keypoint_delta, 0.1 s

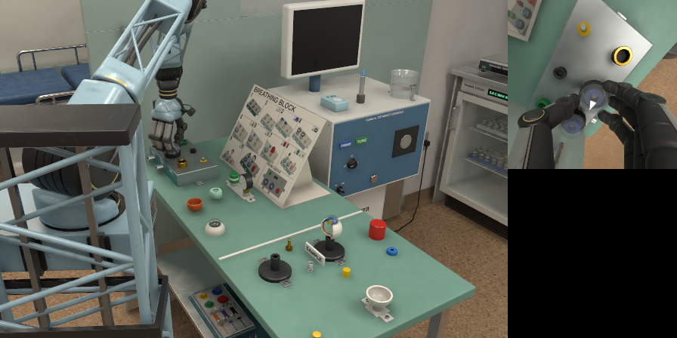R -285 698 1586, -1 100 0, -50 0 -87, 48, tips 0 -33 176, 30 26 177, 0 38 178, -30 22 176. Base. Camera 790, 0 45 89, 100 0 0

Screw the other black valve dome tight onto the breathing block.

R500501498510500471490500529t500514496i500496499m500482496r500500500 B500500500
